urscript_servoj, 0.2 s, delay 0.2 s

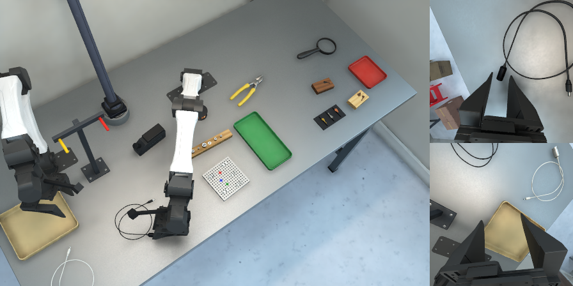R joints -18 -39 136 66 84 115, 260 -304 117, 31 1 -95, 71 -67 22, 75. L joints 39 57 49 54 80 97, 460 -122 21, 15 -34 -93, -80 50 -32, 34. Camera 807 -270 1407, -32 32 -89, 58 81 8
servoj([-0.3152, -0.6866, 2.3764, 1.1517, 1.4597, 2.0068]) # right
rq_move(0) # right
servoj([0.6889, 0.9908, 0.8572, 0.9478, 1.4038, 1.6935]) # left
rq_move(139) # left

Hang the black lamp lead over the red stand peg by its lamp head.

servoj([0.6887, 1.0136, 0.8220, 0.9713, 1.4034, 1.6984]) # left
